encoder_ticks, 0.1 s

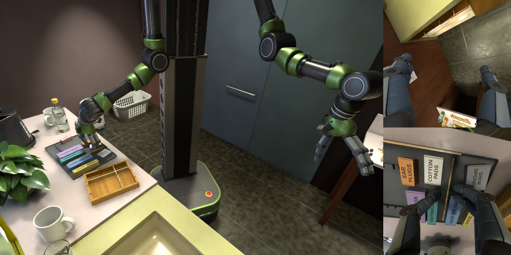R joints 77 -10 75 -45 -52 -96, 89 -530 57, 0 0 -100, 73 68 0, 22, tips 0 -20 146, 12 19 147, -12 19 147. L joints 0 37 56 0 -104 0, 727 220 305, 48 0 -88, -88 0 -48, 126, tips 0 75 145, 12 -74 147, -12 -74 147. Torso joints 821. Base. Camera 1002 -383 711, -78 32 -54, 35 94 6
2925,1934,2907,1539,1453,954,22,0,-20,146,12,19,147,-12,19,147,2048,2470,2683,2048,862,2048,126,0,75,145,12,-74,147,-12,-74,147,821,0,0,2048

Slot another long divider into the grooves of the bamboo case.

2926,1937,2900,1539,1457,955,22,0,-20,146,12,19,147,-12,19,147,2048,2470,2683,2048,862,2048,126,0,75,145,12,-74,147,-12,-74,147,821,0,0,2048
